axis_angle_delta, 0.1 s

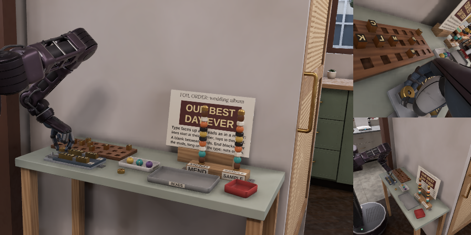R 393 -14 31, -1 0 -100, 58 -81 -1, 16, tips 12 26 104, 21 53 105, 8 55 105, -8 34 50, -18 33 45. Base. Camera -600 -1058 462, 84 49 -21, 51 -86 5

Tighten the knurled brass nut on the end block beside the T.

position: 0.2 0.0 0.1; rotation: -0.01 -0.01 -1.00 33.2; gripper: 0.1; thumb: 0.4 2.3 -0.9; index: -0.2 -1.0 -0.4; middle: -0.3 -1.2 -0.6; ring: 0.0 0.0 -0.1; little: 0.0 0.1 -0.2
base: 0.0 0.0 0.0
